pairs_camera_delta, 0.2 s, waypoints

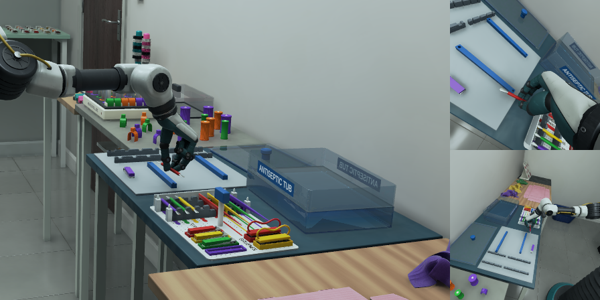R -128 37 1783, -23 96 19, 83 9 54, 3, tips 15 38 125, 24 55 126, 6 56 125, -10 42 58, -21 41 53. Base. Camera 542, 6 -97 -24

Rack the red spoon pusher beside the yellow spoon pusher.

position x=+50 y=+32 z=-94 rotation rx=-0.1 ry=+0.2 rz=+0.1 grip=-3 thumb thumb_x=+1 thumb_y=+9 thumb_z=-2 index index_x=-1 index_y=-5 index_z=-2 middle middle_x=+0 middle_y=-4 middle_z=-2 ring ring_x=+0 ring_y=-2 ring_z=+1 little little_x=+0 little_y=+0 little_z=+0 | base forward=+0 left=+0 turn_left=+0.0
